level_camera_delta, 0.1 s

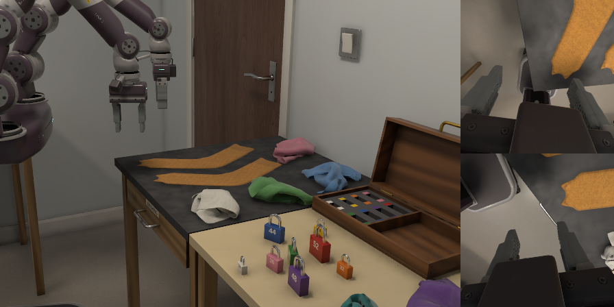R -267 388 1400, 1 100 1, 100 -1 2, 55. L -209 365 1627, 0 100 0, 18 0 -98, 94. Base. Camera 1363, 1 31 95, 100 -2 0

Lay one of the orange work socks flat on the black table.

R502501500500500500500 L502501499500500500500 B545483501
